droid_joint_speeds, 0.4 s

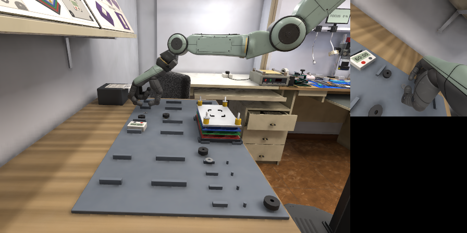R joints 4 34 56 7 -54 -11, 795 -9 35, -1 0 -100, 100 9 -1, 9, tips 22 36 128, 23 76 130, 8 53 89, -13 48 80. Torso joints 709. Base. Camera 569 716 281, 14 -92 -36, -99 -16 3

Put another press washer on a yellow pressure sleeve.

[0.01, 0.02, -0.04, 0.01, 0.02, -0.01, 0.92, 0.000, 0.000, 0.000, 0.000, 0.000, 0.000, 0.000, 0.000, 0.000, 0.000, 0.000, 0.000, 0.000, 0.000, 0.000, 0.000]
